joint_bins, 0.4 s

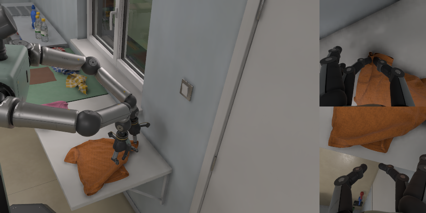R joints 87 12 -109 74 -70 2 109, 575 -56 915, 0 1 -100, 71 70 1, 27, tips 0 -23 145, 23 103 129, 0 22 146, -23 102 129. L joints 80 13 -127 49 -49 7 -137, 682 215 809, 16 7 -98, -4 -100 -7, 0, tips 0 9 145, 23 -79 145, 0 -9 146, -23 -77 145. Torso joints 832. Base. Camera 467 -1229 2049, 19 81 -55, 98 -14 12

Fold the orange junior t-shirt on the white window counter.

122 102 135 84 121 133 159 54 128 128 128 128 128 128 128 128 128 128 128 128 128 128 128 128 128 128 128 0 128 128 128 128 128 128 128 128 128 128 128 128 128 128 128 128
